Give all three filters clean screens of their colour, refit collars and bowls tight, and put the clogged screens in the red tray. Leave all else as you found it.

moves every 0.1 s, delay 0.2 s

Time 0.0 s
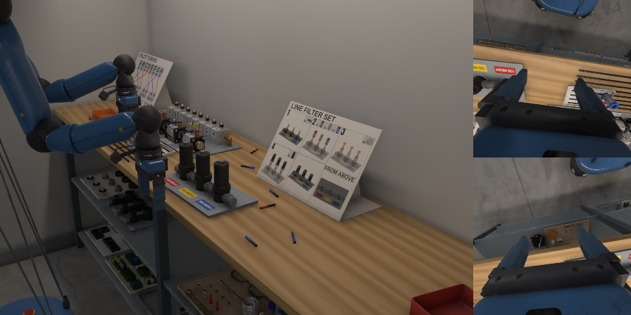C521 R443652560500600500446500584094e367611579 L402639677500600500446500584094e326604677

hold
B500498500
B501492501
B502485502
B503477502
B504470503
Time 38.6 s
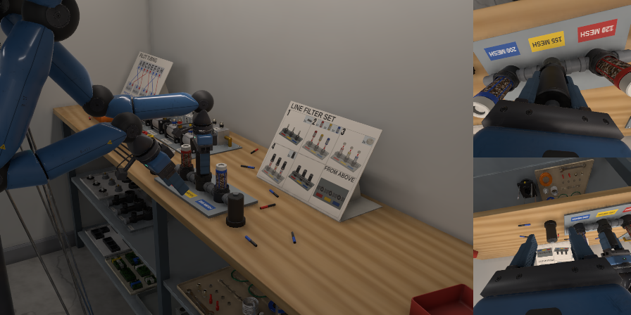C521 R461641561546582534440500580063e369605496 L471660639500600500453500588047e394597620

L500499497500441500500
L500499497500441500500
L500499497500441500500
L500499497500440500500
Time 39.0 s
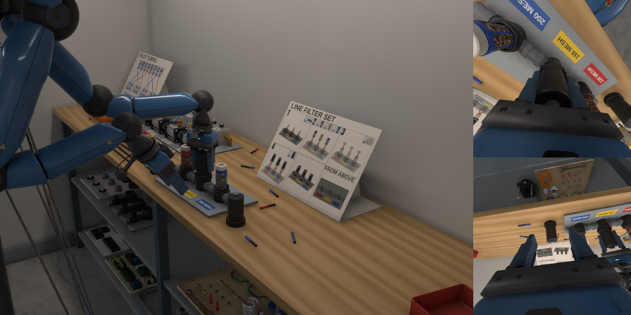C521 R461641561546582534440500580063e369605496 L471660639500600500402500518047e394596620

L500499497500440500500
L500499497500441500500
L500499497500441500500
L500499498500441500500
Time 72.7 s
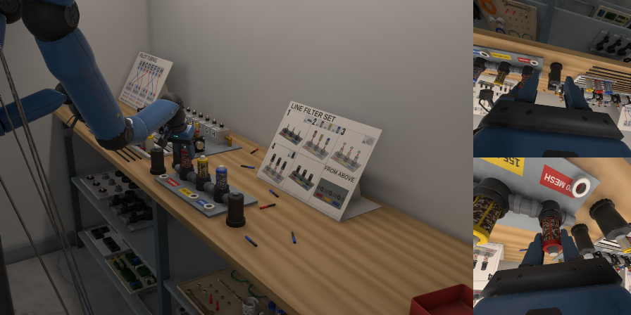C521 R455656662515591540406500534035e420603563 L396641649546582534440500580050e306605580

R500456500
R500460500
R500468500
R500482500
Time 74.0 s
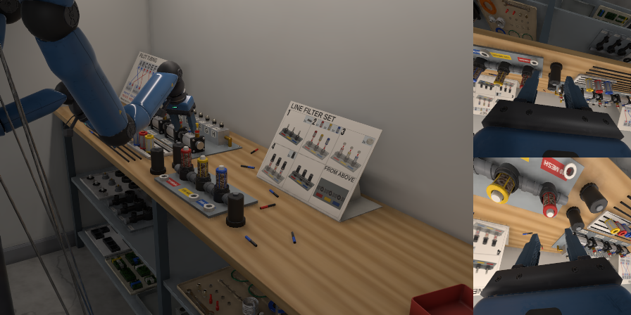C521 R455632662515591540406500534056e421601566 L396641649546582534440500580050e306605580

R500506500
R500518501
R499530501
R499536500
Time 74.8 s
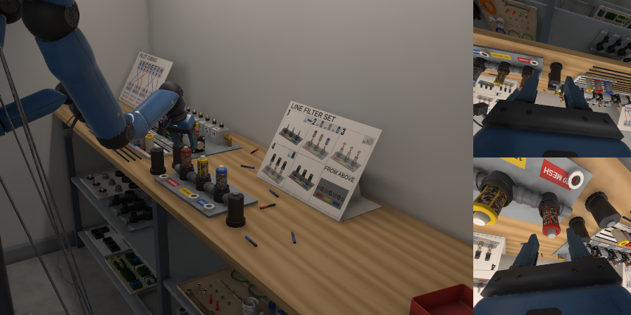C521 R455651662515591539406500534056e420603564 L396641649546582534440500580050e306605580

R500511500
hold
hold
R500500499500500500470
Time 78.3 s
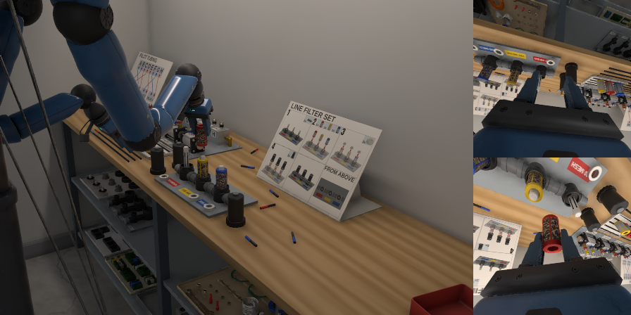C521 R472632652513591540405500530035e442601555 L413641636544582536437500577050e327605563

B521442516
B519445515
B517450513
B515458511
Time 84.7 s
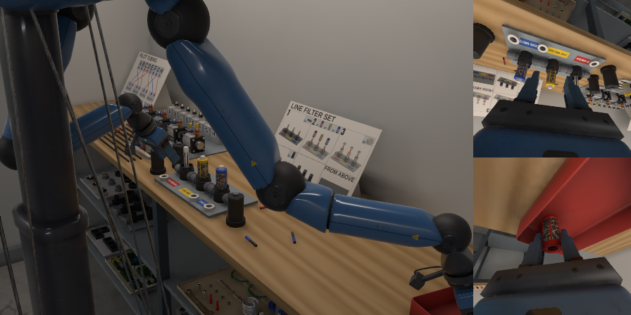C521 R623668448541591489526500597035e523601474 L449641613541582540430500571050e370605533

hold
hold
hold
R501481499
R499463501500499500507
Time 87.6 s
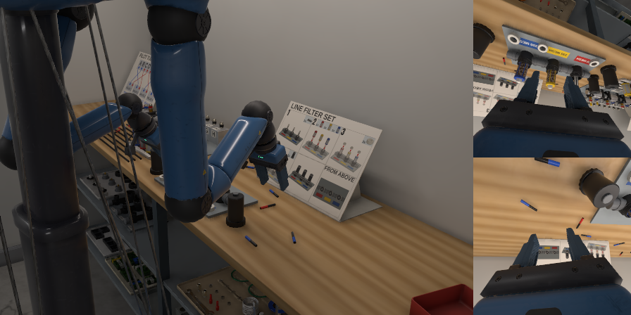C521 R525642574522593529419501559056e477615490 L449641613541582540430500571050e370605533

R456495556500484501500
R459495551500486501500
R468497539500489501500
R477499528500492501500
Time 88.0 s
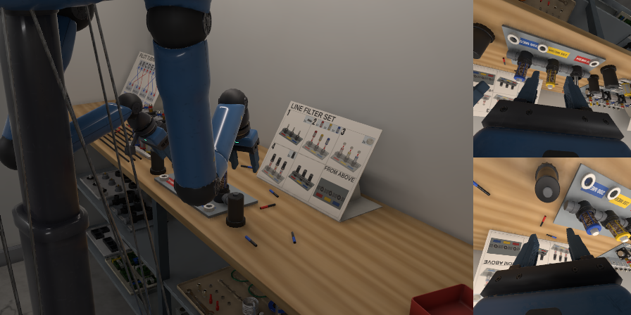C521 R505640599515593533407501537056e480613507 L449641613541582540430500571050e370605533

R482499522500493501500
R483499521500494501500
R484500521500494501500
R484500521500494500500
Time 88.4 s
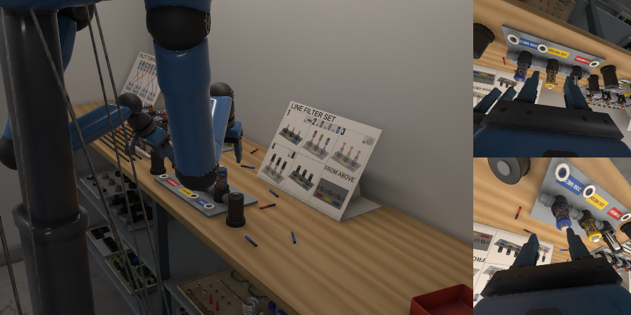C521 R492640614509594534403501523056e479609520 L449641613541582540430500571050e370605533

R484499520501494500500
R484499520500494500500
R484499520500495500500
R483500521500494500500
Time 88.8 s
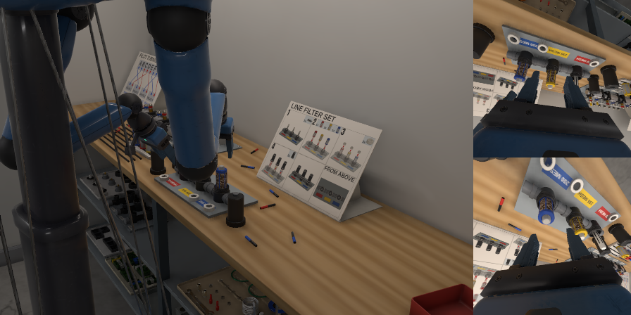C521 R486640622506594534401500516056e478607525 L449641613541582540430500571050e370605533

R482500522500494500500
R482500523500494501500
R482504522500493501500
R484510520500493500500
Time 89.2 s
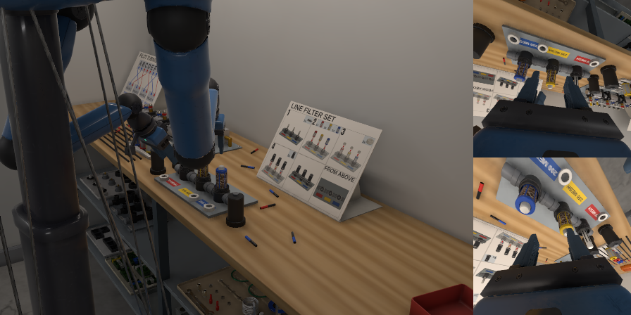C521 R478640631503594534400501507056e476603533 L449641613541582540430500571050e370605533

R490523513
R495535505500498500500
R499534501
R500525499501500500470
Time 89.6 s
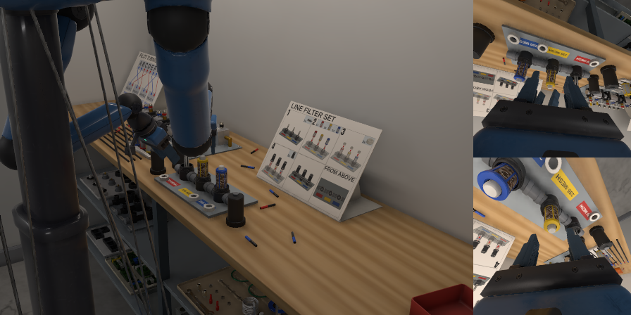C521 R471648640500594534400500498056e474598540 L449641613541582540430500571050e370605533

R501513499
hold
R500500500
hold
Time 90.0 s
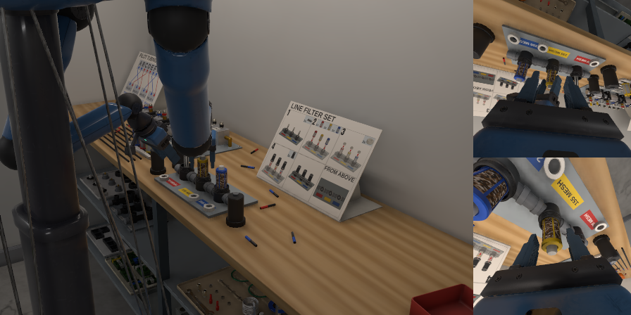C521 R471657640499594534400500497055e474598540 L449641613541582540430500571050e370605533

hold
hold
hold
R500484500
R500467500
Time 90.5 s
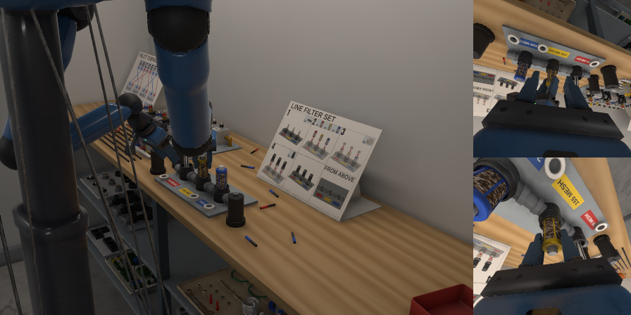C521 R471657640499594534400500498035e474598540 L449641613541582540430500571050e370605533

R500456500
R500454499
R503458495499501500500
R510466489499503500500
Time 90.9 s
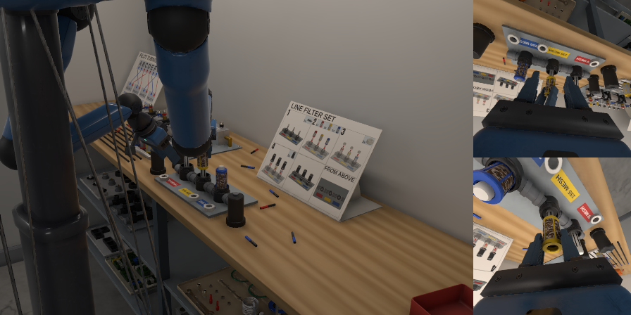C521 R471642640500594535400500497035e474598541 L449641613541582540430500571050e370605533

R523480475500508500500
R535494460500513500500
R543500452500515500500
R545501449500516500500
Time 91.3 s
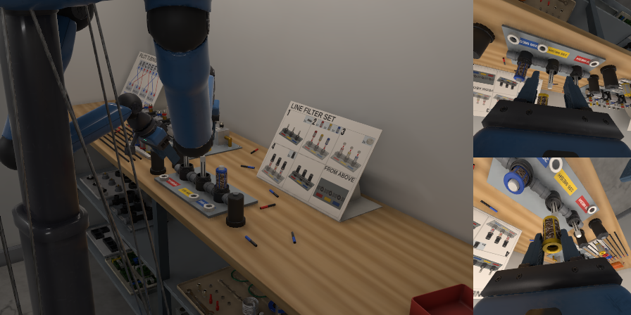C521 R476630634501594534400500503035e475600538 L449641613541582540430500571050e370605533

R545503448499516500500
R545504449499516500500
R545505450499516500500
R544506449499516499500
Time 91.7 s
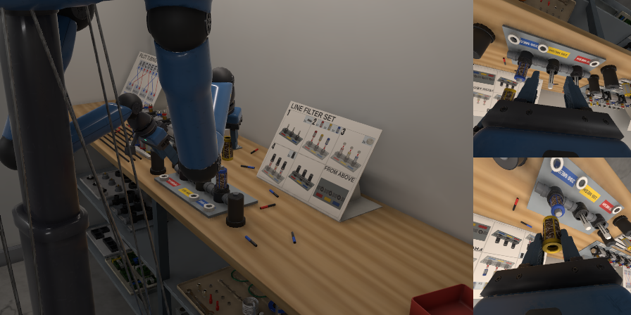C521 R498631610510594533404500529035e481610517 L449641613541582540430500571050e370605533

R545506448500516499500
R545506448500517500500
R545506448499517500500
R545506448499516499500
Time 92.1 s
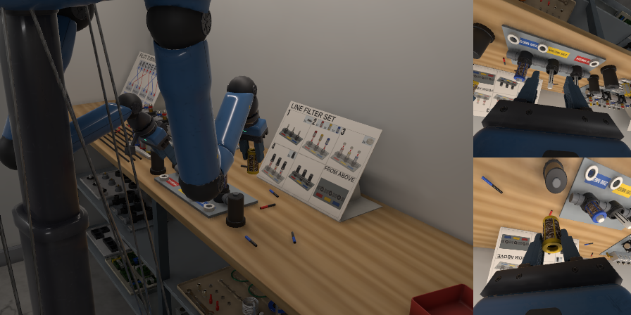C521 R515632591516594530412500548035e482613506 L449641613541582540430500571050e370605533

R545506449499516499500
R544506449499516499500
R544506448499516499500
R545506448500517499500
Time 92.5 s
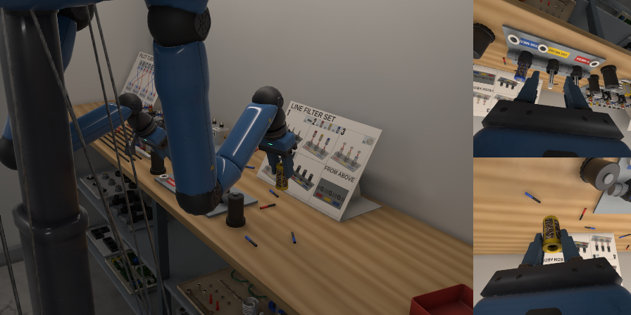C521 R538635566523594525429500570035e481615493 L449641613541582540430500571050e370605533

R545506448500517500500
R544506447499516500500
R545505447499516499500
R545505448499516499500
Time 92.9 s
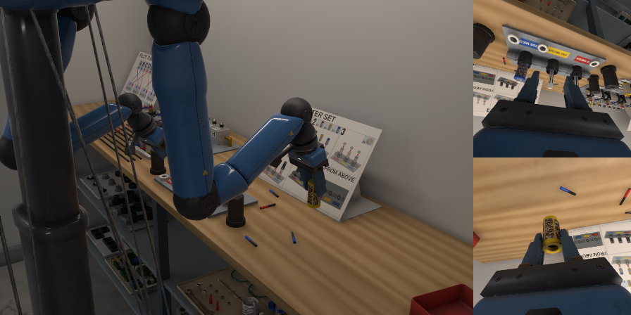C521 R555637547528594519445499584035e481615491 L449641613541582540430500571050e370605533

R544506448499516499500
R544506448499517500500
R544505448500517500500
R544505447500516499500
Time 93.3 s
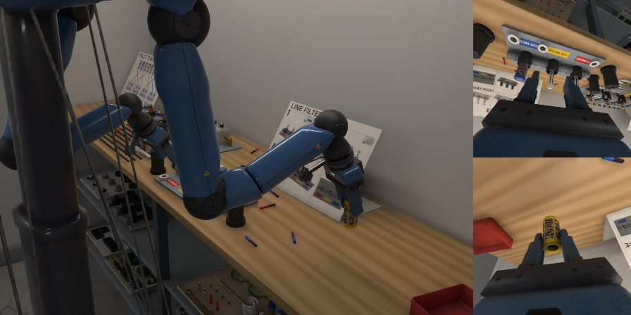C521 R574640524532594512466500594035e487615491 L449641613541582540430500571050e370605533

R544505447499516499500
R543505447499516500500
R542505449499516500500
R539505452499515499500
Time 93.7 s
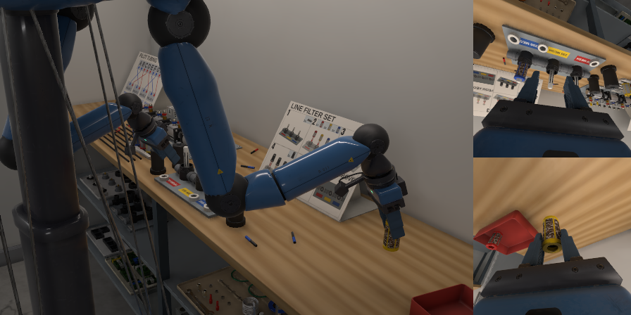C521 R596643499534594503493500600035e503611489 L449641613541582540430500571050e370605533

R530503463499511499500
R520502475500508499500
R510500487
hold
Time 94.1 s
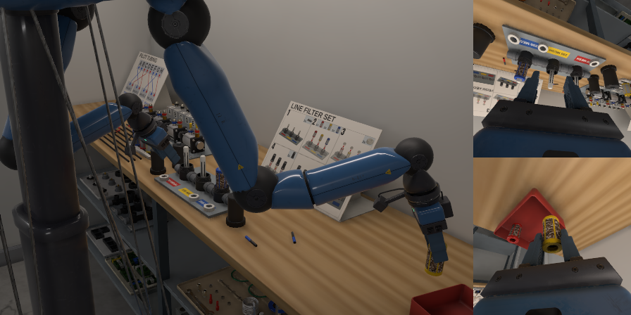C521 R612645481533594496512500599035e515607485 L449641613541582540430500571050e370605533

hold
hold
R509510491
R519522481
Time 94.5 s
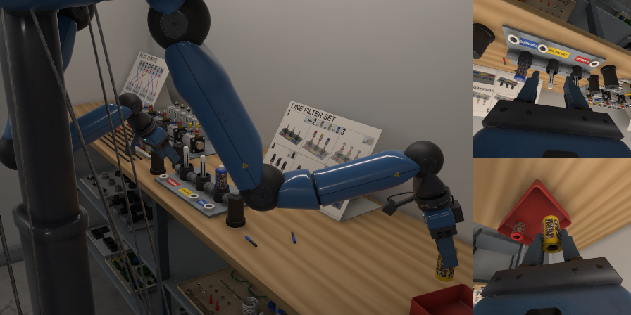C521 R613644479534594495514500599035e515606485 L449641613541582540430500571050e370605533

R527529474
R530532470
R525529475
R516523484
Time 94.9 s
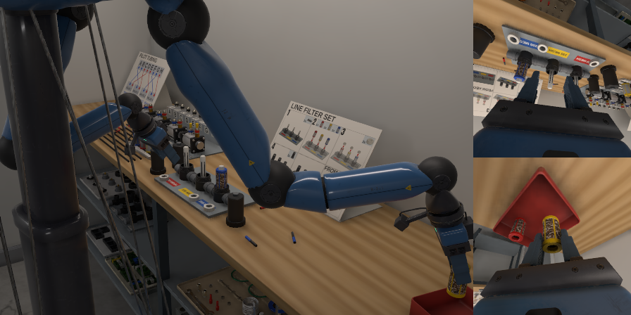C521 R622655471534594495514500599035e525601481 L449641613541582540430500571050e370605533

R508517491
R503513496
R500512499
R499512500500500500514
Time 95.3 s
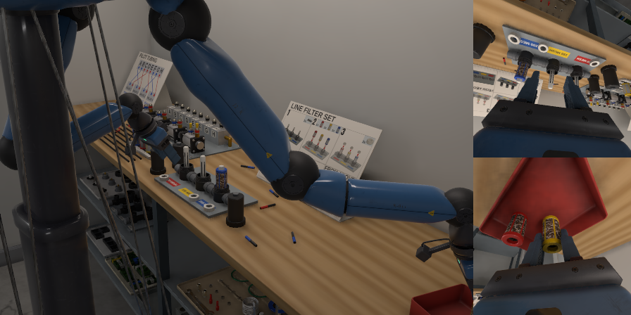C521 R629664465534594495514500599035e530597479 L449641613541582540430500571050e370605533

R500507500
hold
hold
hold
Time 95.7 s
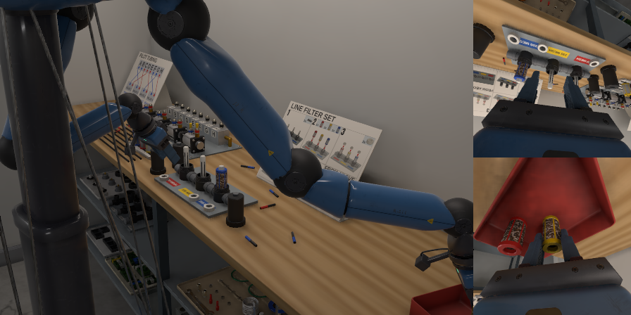C521 R629668464534594495514500599035e532596478 L449641613541582540430500571050e370605533

hold
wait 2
R500484500
R500467500
R497461503500499500500
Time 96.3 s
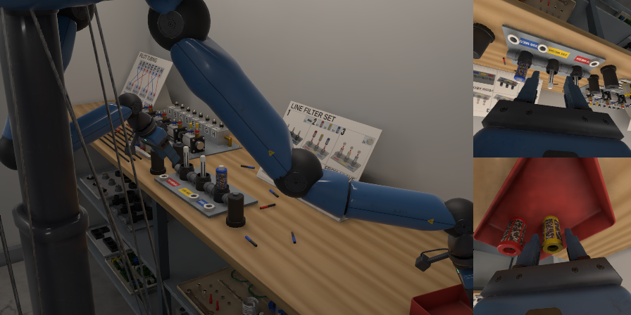C521 R629668465534594495514500599049e531596479 L449641613541582540430500571050e370605533

R491464509500497500507
R479475524500493500500
R467488539500489501500
R460495547500486501500
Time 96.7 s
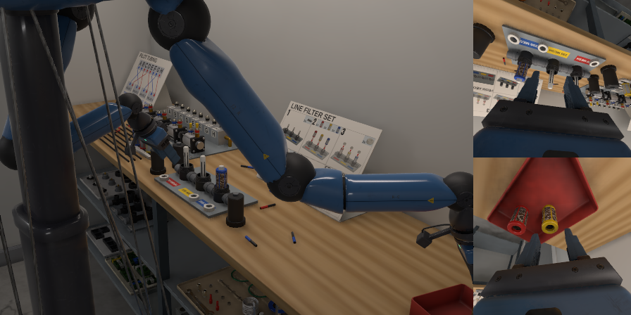C521 R626652467535594496511500599049e525601481 L449641613541582540430500571050e370605533

R457496551500485500500
R455496552500485500500
R455496551500485501500
R455496551500485501500
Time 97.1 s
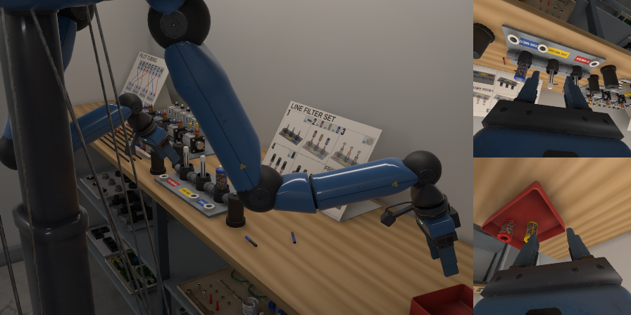C521 R610649485534594502493500600056e511608486 L449641613541582540430500571050e370605533

R456496551500485500500
R455496551501484500500
R455496552501484501500
R455496552500485501500
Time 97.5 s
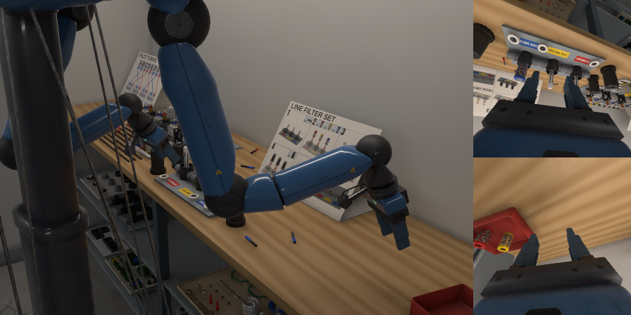C521 R590647507533594509471501596056e495613490 L449641613541582540430500571050e370605533

R455496551500485500500
R455496551501485501500
R455496551501484501500
R455495551501484501500
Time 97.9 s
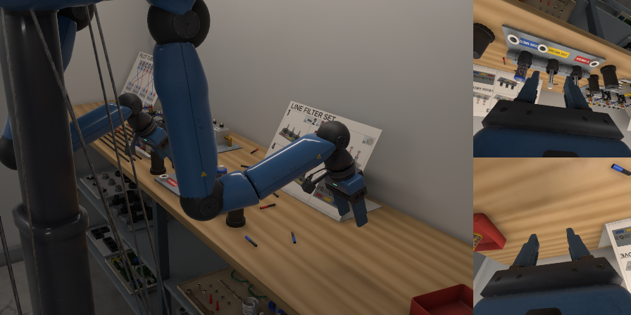C521 R568645532530594517447501585056e481615490 L449641613541582540430500571050e370605533

R454495551500485501500
R454496552500485500500
R454496552501484500500
R455495551501484501500
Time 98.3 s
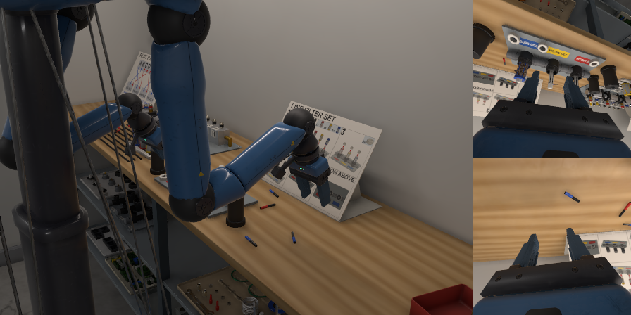C521 R550643551525594523431501573056e478615489 L449641613541582540430500571050e370605533

R455495551501485501500
R454495551500485501500
R454495551500484501500
R454495551501484501500
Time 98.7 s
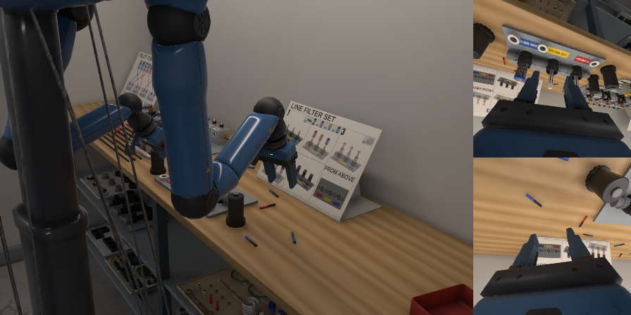C521 R530641573520594528417501555056e479615493 L449641613541582540430500571050e370605533

R454495551501485501500
R454496551501485500500
R455497550500485500500
R459500545500486501500
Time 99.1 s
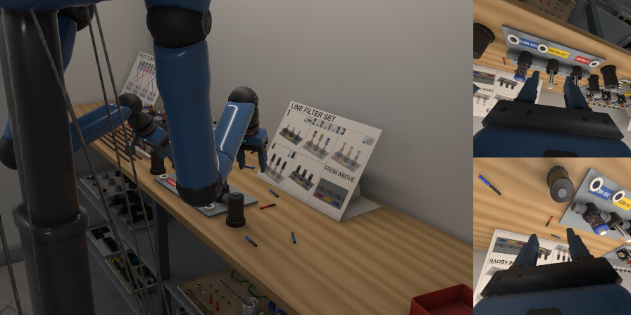C521 R510639595512594532406500535056e481613505 L449641613541582540430500571050e370605533

R465504538501488501500
R475511526501491500500
R485519515500494500500
R493529507
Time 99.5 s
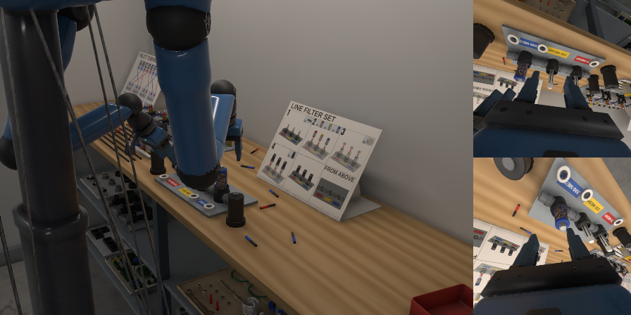C521 R490639615505594533401501513056e479609520 L449641613541582540430500571050e370605533

R498536502501499501500
R500532500
R500523500500500500469
R500511500
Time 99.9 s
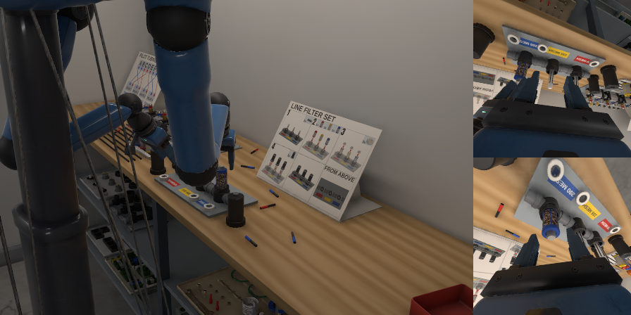C521 R488651618504594534400500510056e478609520 L449641613541582540430500571050e370605533

R500503500
hold
hold
hold
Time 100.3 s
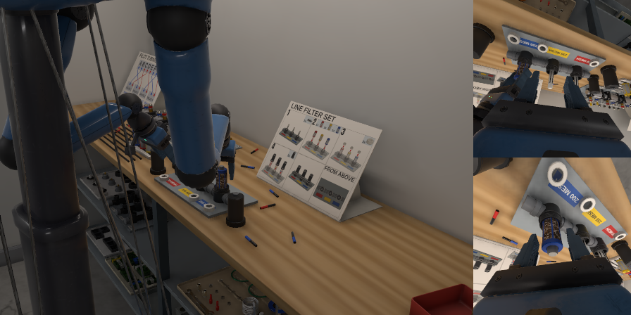C521 R488657618504594534400500510046e478610519 L449641613541582540430500571050e370605533

hold
hold
R500484500
R500466500
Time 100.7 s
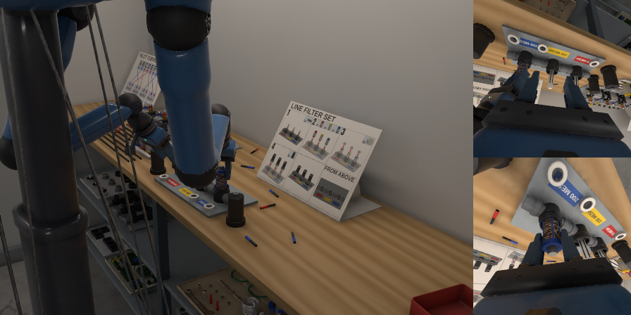C521 R488657618503594534400500510035e478610519 L449641613541582540430500571050e370605533

R499456500
R500454499
R504458495500501500500
R510467487500504500500
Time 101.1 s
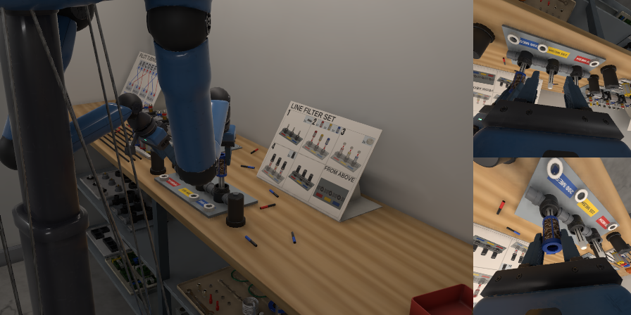C521 R488640618504594534400500510035e479608522 L449641613541582540430500571050e370605533

R522482473500509500500
R534496459500514500500
R541504451500517500500
R543506448500518500500
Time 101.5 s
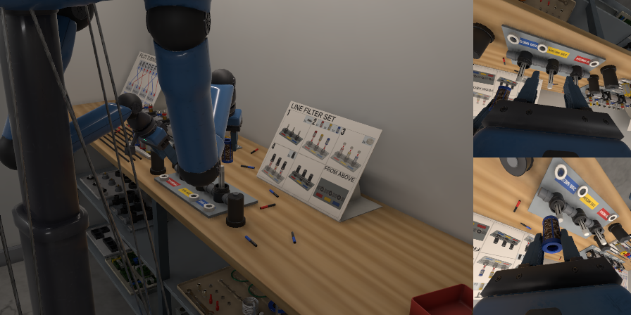C521 R495631610507594534402500519035e480609520 L449641613541582540430500571050e370605533

R543506448500518500500
R543507448499519499500
R543507448499519499500
R543507447499518500500
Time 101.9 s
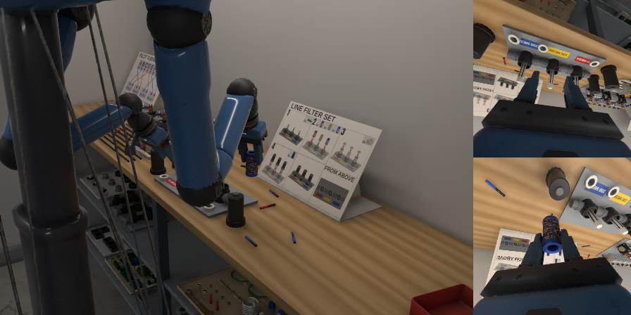C521 R514633587515594531411499545035e481614504 L449641613541582540430500571050e370605533

R543506447499518500500
R543506447500519499500
R543507447500519499500
R543507447499518499500
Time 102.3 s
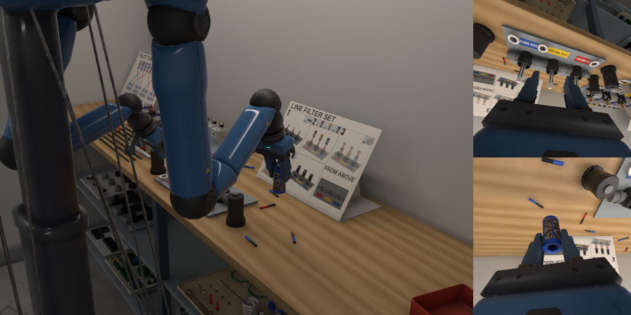C521 R533636564522594525426499567035e479615492 L449641613541582540430500571050e370605533

R543506447499518499500
R543506447499519499500
R543506447499519499500
R543506447499518500500
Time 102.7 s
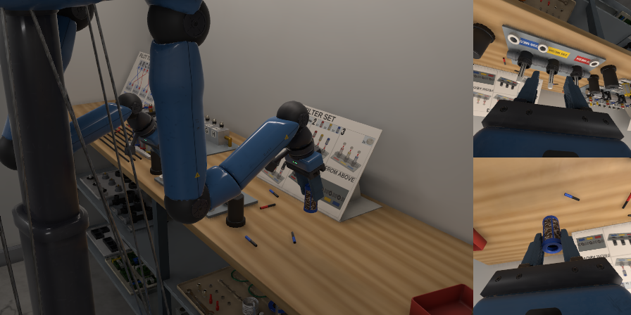C521 R552638541529594518447499585035e476616488 L449641613541582540430500571050e370605533

R543506446499518500500
R543507446499519499500
R543506446499519499500
R542505447499518499500
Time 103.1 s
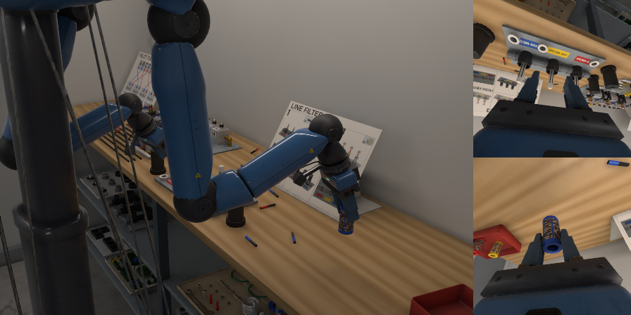C521 R571641518532594510473500596035e481615489 L449641613541582540430500571050e370605533

R541505448500518499500
R539506451500517499500
R530504462499513500500
R520502475499508500500
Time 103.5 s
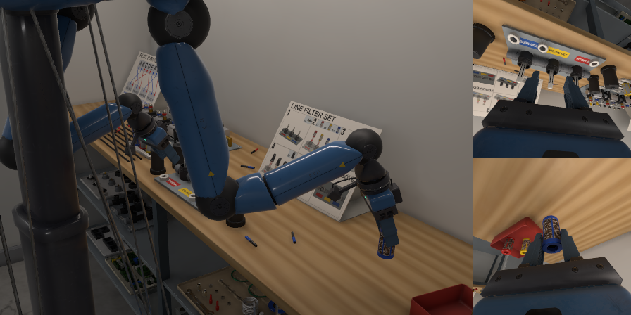C521 R592644493534594500503499600035e496613488 L449641613541582540430500571050e370605533

R510501487499504499500
hold
hold
hold
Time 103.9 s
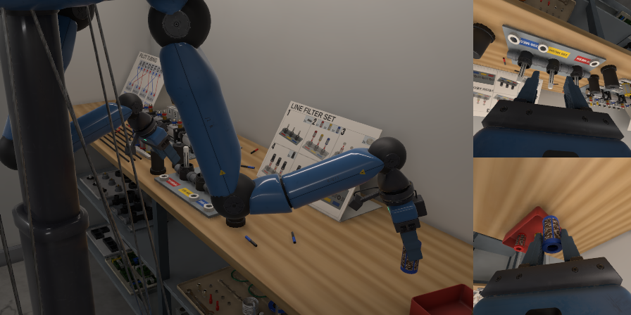C521 R597645486534594496510500599035e500612487 L449641613541582540430500571050e370605533

R510504491
R522510481
R530518473
R532525471
